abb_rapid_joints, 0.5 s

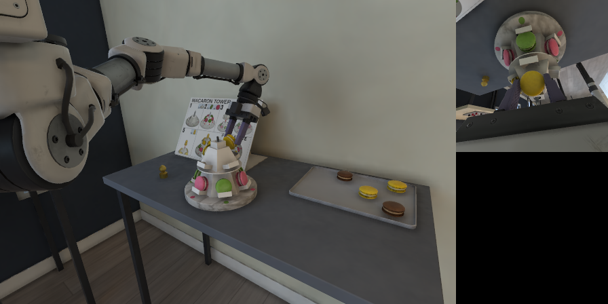R joints -23 108 110 67 61 109 -11, 776 -34 1019, -43 24 -87, -46 -89 -2, 47. Torso joints 683. Base. Camera 104 -311 1225, 87 38 -32, 39 -92 -5
MoveAbsJ [-23.1,108.0,110.3,66.6,60.6,109.1,-11.1], vmax, fine, tool0;
g_MoveTo 46.8;
Set_torso [682.6];
Set_base [0.0,0.0,0.0];

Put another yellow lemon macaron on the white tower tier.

MoveAbsJ [-24.1,106.8,110.8,68.6,61.0,107.4,-11.8], vmax, fine, tool0;
g_MoveTo 42.1;
Set_base [-0.3,-0.1,0.0];
